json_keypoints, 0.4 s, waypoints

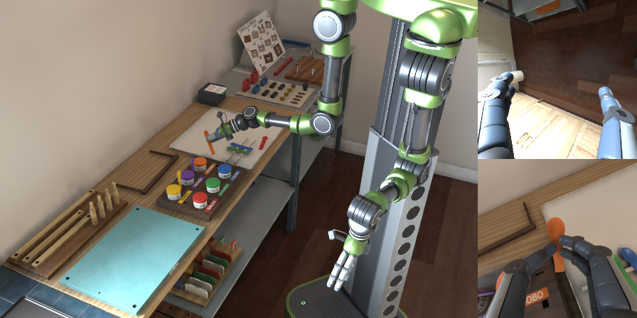R 393 -615 112, 35 -67 -66, -92 -36 -13, 3, tips 0 -9 145, 12 11 146, -12 11 147. L 385 358 166, 50 24 -83, -69 -46 -55, 126, tips 0 75 145, 12 -74 147, -12 -74 147. Base. Camera 1107 1171 1305, -36 -75 -56, -90 43 0
{"right": {"points": [350.2, -535.1, 191.0, 403.1, -610.9, 113.6, 382.0, -619.3, 110.8], "thumb": [0.0, -9.1, 144.7], "index": [11.5, 11.2, 146.1], "middle": [-11.5, 10.7, 147.2]}, "left": {"points": [325.0, 329.0, 265.4, 334.8, 323.8, 125.4, 436.0, 391.4, 206.2], "thumb": [0.0, 75.2, 145.4], "index": [11.5, -74.1, 146.5], "middle": [-11.5, -74.1, 146.5]}, "base": [0.0, 0.0, 0.000]}

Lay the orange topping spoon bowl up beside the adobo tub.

{"right": {"points": [375.8, -487.5, 172.8, 448.7, -566.2, 118.2, 432.9, -578.4, 118.3], "thumb": [0.0, 4.8, 137.8], "index": [11.5, 1.9, 141.9], "middle": [-11.5, -1.5, 141.8]}, "left": {"points": [324.9, 329.0, 265.4, 334.9, 323.7, 125.4, 436.0, 391.3, 206.2]}}
